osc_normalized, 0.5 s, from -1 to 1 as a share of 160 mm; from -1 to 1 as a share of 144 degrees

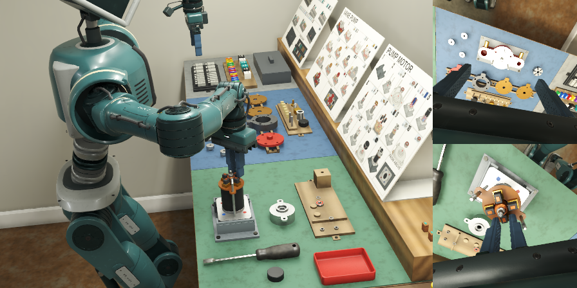R 341 -236 144, 0 0 -100, -64 77 0, 16. L 327 349 302, 0 0 -100, 0 100 0, 110. Base. Camera 153 -1460 845, 10 89 -45, 98 -15 -8

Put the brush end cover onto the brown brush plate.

[0.070, -0.023, 0.263, 0.000, -0.001, 0.000, -0.02, 0.000, 0.000, 0.000, 0.000, 0.000, 0.000, -1.00, 0.000, 0.000, 0.000]
